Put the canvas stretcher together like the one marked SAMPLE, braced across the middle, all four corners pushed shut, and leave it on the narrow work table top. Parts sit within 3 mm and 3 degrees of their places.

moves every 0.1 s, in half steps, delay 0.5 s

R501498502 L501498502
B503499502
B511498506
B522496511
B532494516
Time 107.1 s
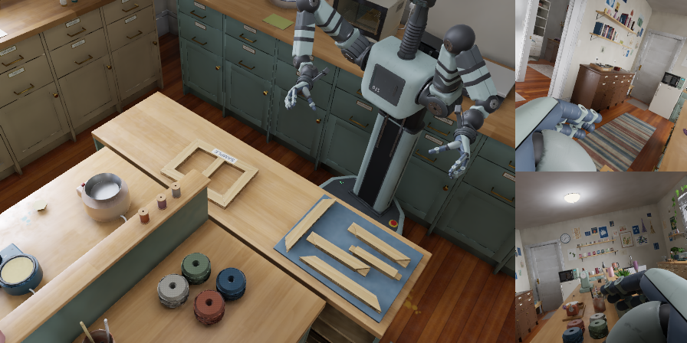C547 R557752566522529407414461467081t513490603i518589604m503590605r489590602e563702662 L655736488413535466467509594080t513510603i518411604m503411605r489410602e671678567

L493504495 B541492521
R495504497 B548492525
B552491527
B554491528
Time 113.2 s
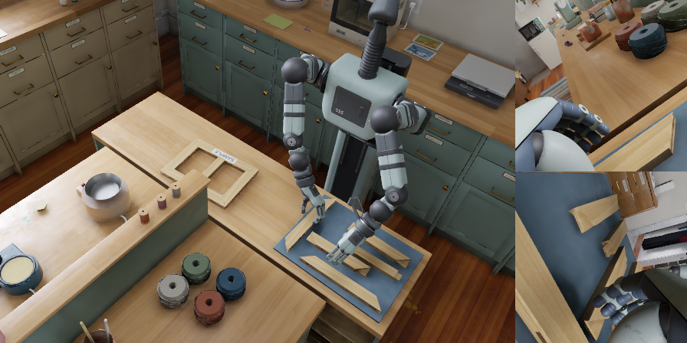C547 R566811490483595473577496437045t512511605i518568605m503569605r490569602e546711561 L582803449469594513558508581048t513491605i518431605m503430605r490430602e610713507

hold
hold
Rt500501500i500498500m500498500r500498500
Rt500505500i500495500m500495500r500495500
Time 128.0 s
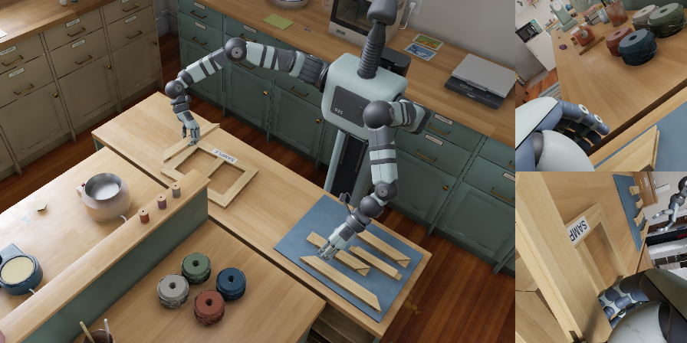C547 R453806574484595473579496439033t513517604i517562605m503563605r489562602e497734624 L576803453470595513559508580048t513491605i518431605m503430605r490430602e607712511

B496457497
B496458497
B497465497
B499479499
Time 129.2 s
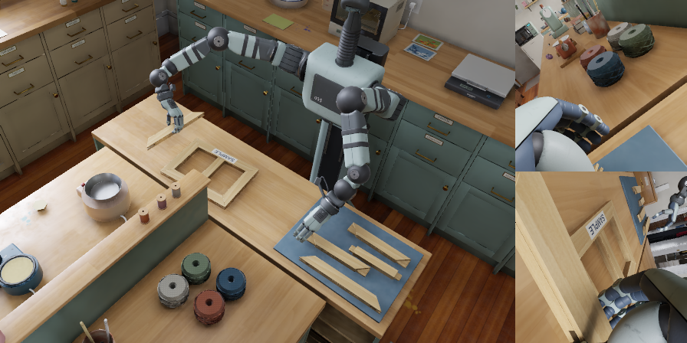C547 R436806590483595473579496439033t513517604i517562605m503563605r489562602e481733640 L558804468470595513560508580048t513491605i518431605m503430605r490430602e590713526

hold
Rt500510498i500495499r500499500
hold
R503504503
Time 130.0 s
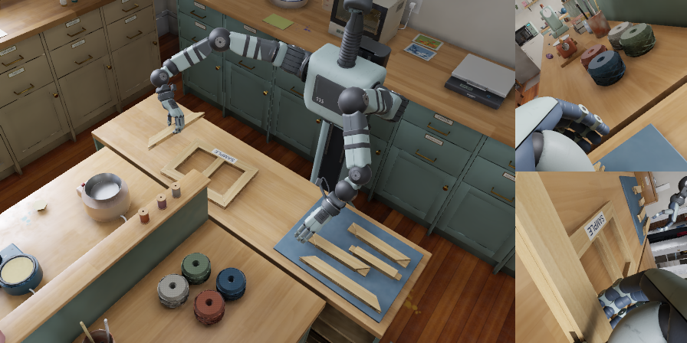C547 R436806590483595473579496439033t513517604i518563605m503563605r489562602e481734641 L558804468470595513560508580048t513491605i518431605m503430605r490430602e589712527

R504548499r500498500
R503540500500498500500
R503530500
R506518500t500510498i500494499
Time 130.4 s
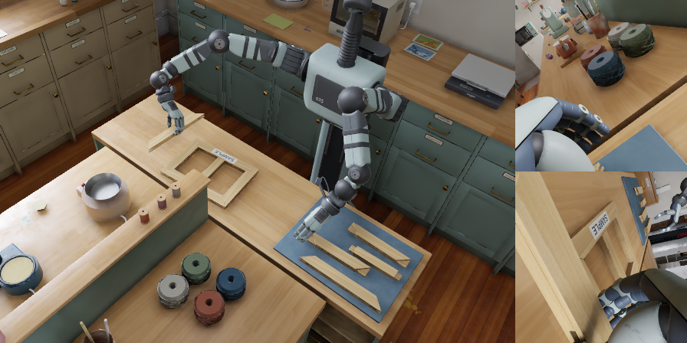C547 R436809590484595473580496440033t513517604i518563605m503563605r489562602e481737640 L558803469470595513560508580048t513491605i518431605m503430605r490430602e589712527

R506506500
R506502500t501510498
hold
Rt501512498i500493499r501497499
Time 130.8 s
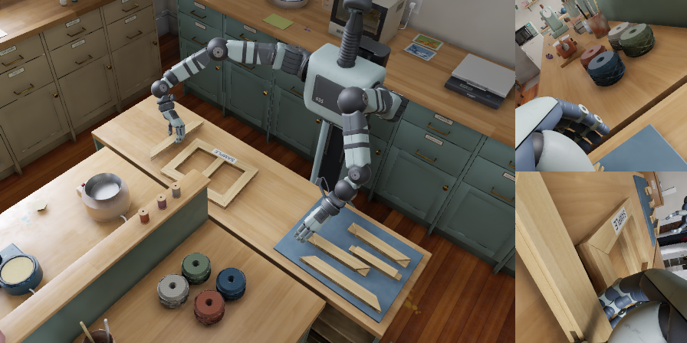C547 R436820590484595472581497442033t513517604i518563605m503563605r489563602e480744638 L558803469470595513560508580048t513491605i518431605m503430605r490430602e589712527

Rt502513498
Rt501511498i500494499r500498499
Rt500504500i500498500m500499500r500499500
R506500500t500499500i500501500m500501500r500501500
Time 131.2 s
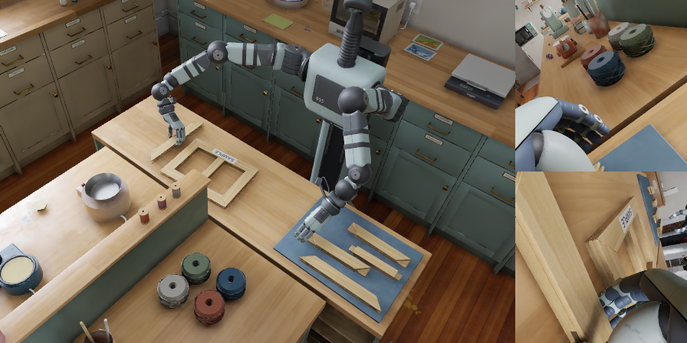C547 R436822590484595472581497442033t512517604i518563605m503563605r489562602e480747638 L558803469470595513560508580048t513491605i518431605m503430605r490430602e589712527

R506498500
R506496500t500499500i500501500m500501500r500501500
R504490499t500499500i500501500m500501500r500502500
R504482499t500498500i500503500m500503500r500503500
R506464500t500493500i500506500m500506500r500507500
R507446499i500505500m500505500
R521440487502506499500t501496500r500504500
R542446472503514495500
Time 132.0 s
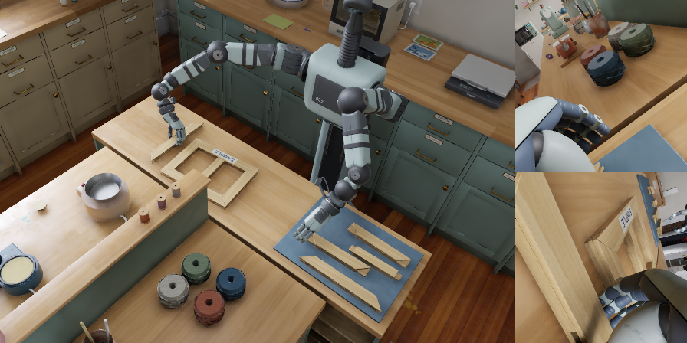C547 R436822590484595472581497442037t512515605i518564605m503564605r489564602e480746638 L558804469470595513560508580048t513491605i518431605m503430605r490430602e589712527

R568460450507526489500
R589480434508536485500
R602492426507544484500e533418459
R607498425508544482500e534432463
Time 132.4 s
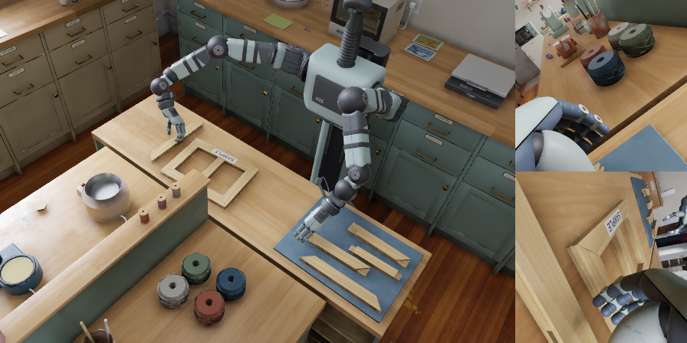C547 R437814589484595472581497441047t512509605i518569605m503569605r489570602e480741639 L558803469470595513560508580048t513491605i518431605m503430605r490430602e589712527

R607498425508544482500
R607498422508544482500
R607498422510544484500
R607498422507544484500
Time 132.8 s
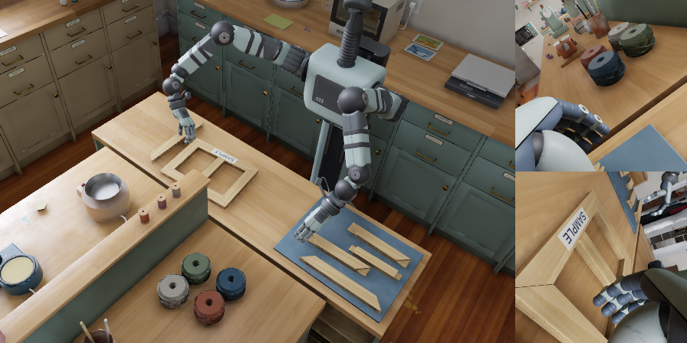C547 R451808578487597480566494425048t513509605i518570605m503570605r489570602e484722633 L558803468470595513560508580048t513491605i518431605m503430605r490430602e589712527

R605498423504544483500
R605498423501544483500
R604498424498544483500
R604500424494544481500
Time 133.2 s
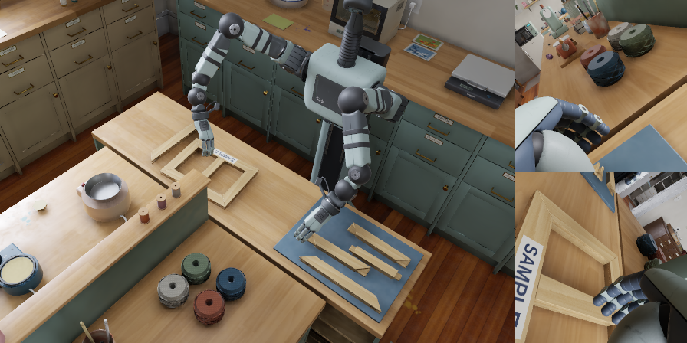C547 R473808562494599489537492407048t513509605i518570605m503570605r489570602e492710625 L558803469470595513560508580048t513491605i518431605m503430605r490430602e589712527

R602500426493544482500
R602498426493544482500
R604498424493546482500
R602498426493546482500
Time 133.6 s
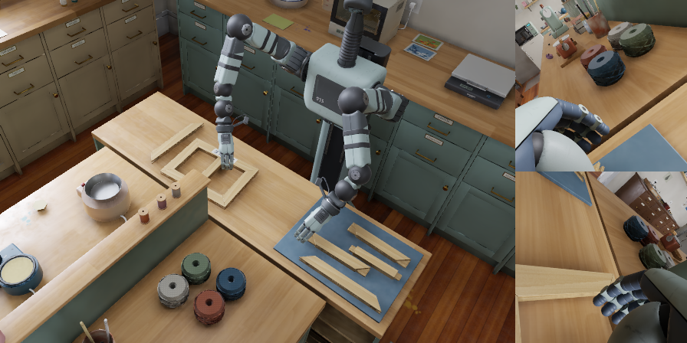C547 R496808545503600493504493400048t513509605i518570605m503570605r489570602e500704613 L558804469470595513560508580048t513491605i518431605m503430605r490430602e589712527

R599498428493544482500
R593500433494542484500
R571500450494532487500e560524454
R543498471495522491500e523522475
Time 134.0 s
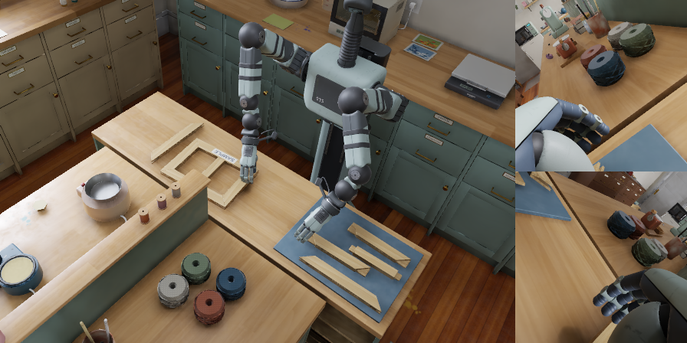C547 R518808529513598486472490405048t513509605i518570605m503570605r489570602e510703598 L558804468470595513560508580048t513491605i518431605m503430605r490430602e589712527

R518498487e502516487
R504498499
hold
R500498503500500500500
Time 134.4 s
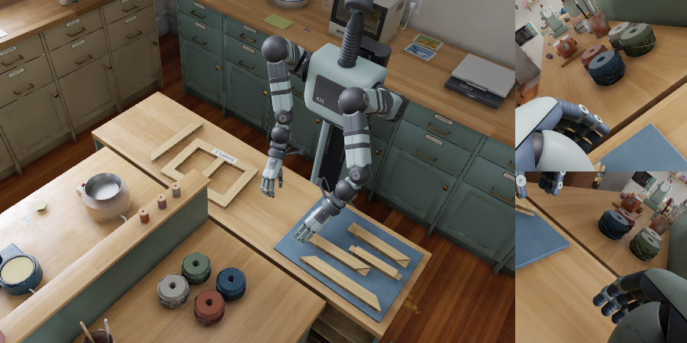C547 R539808513519595476444491418048t513509605i518570605m503570605r489570602e530704582 L558804468470595513560508580048t513491605i518431605m503430605r490430602e589712527

hold
B500504500
B500511500
B500521500
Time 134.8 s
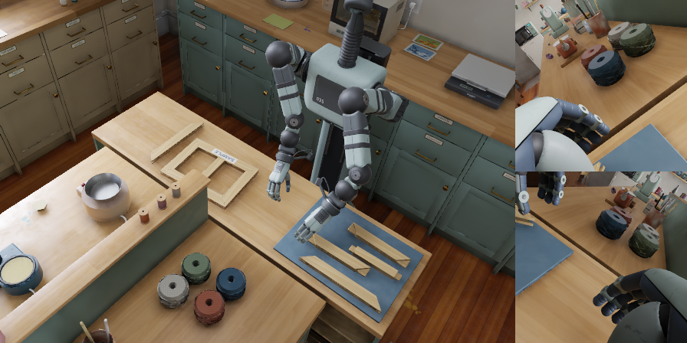C547 R542808510520594474438491422048t513509605i518570605m503570605r489570602e533707578 L558804468470595513560508580048t513491605i518431605m503430605r490430602e589712527

B500529500
B500538500
B499545500
B499551500
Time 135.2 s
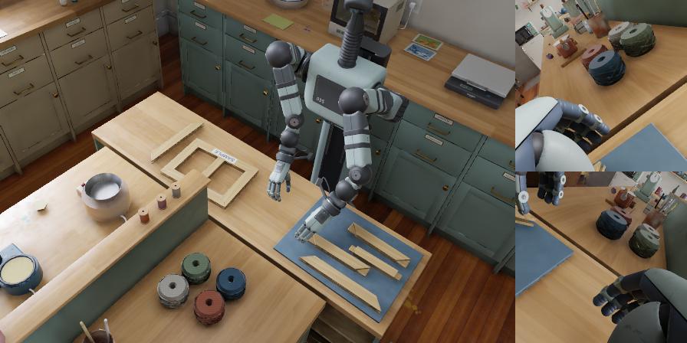C547 R543807510520594473438491422048t513509605i518570605m503570605r489570602e535707577 L559803468470595513560508580048t513491605i518431605m503430605r490430602e591712526

B500555500
B500560501
B500562501
B499564500
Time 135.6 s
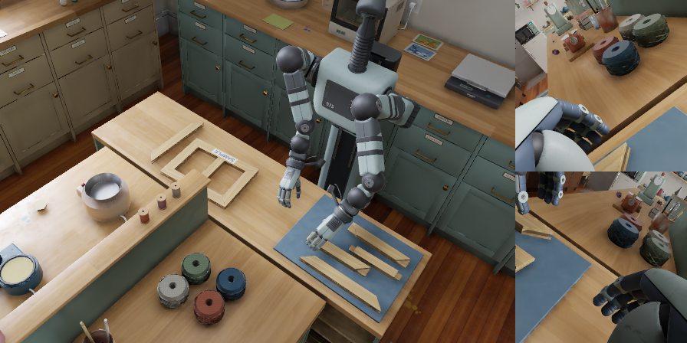C547 R553807502520594474438491422048t513509605i518570605m503570605r489570602e542707571 L569803460470595513560508580048t513491605i518431605m503430605r490430602e599712519

B499564500
B499563500
B500561500
B500556500
